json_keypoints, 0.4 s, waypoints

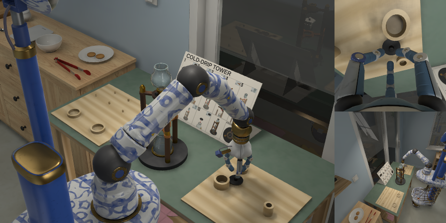R 558 -108 69, 0 0 -100, 77 64 0, 30, tips 0 -23 147, 20 11 146, -19 12 146. Base. Camera -554 -838 1256, 58 58 -57, 70 -72 -1
{"arm": {"points": [558.2, -108.0, 189.3, 539.4, -123.3, 69.2, 577.6, -91.7, 69.4], "thumb": [0.0, -23.1, 146.6], "index": [19.8, 11.0, 146.4], "middle": [-19.5, 11.5, 146.3]}, "base": [0.0, 0.0, 0.000]}

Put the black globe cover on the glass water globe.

{"arm": {"points": [557.8, -106.5, 168.6, 539.2, -121.4, 48.3, 577.6, -89.2, 48.9], "thumb": [0.0, -24.0, 146.9], "index": [20.1, 11.1, 146.5], "middle": [-19.7, 11.8, 146.4]}, "base": [0.0, -0.3, 0.000]}
